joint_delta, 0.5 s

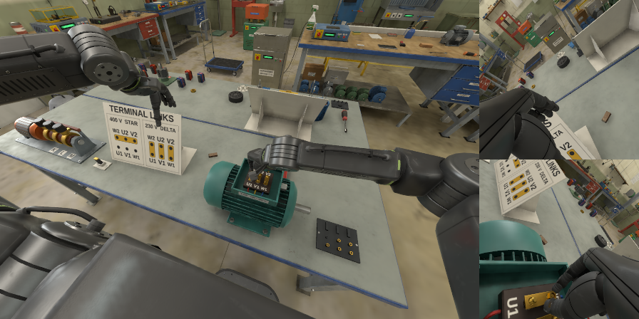R joints 86 19 -98 111 52 -60 58, 447 87 235, 0 0 -100, 71 71 0, 3, tips 13 29 105, 13 52 106, 6 37 56, -8 34 50, -18 34 46. L joints 8 109 4 125 83 -64 53, 443 370 404, 0 0 -100, -98 -21 0, 81, tips 13 10 103, 18 -89 104, 3 -90 105, -11 -90 102, -24 -88 86. Torso joints 813. Base. Camera 126 27 679, 61 21 -77, 33 -94 0

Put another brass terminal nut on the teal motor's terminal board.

R500500500500500500500505t500496499i499502499m500499506r500500504l500500503
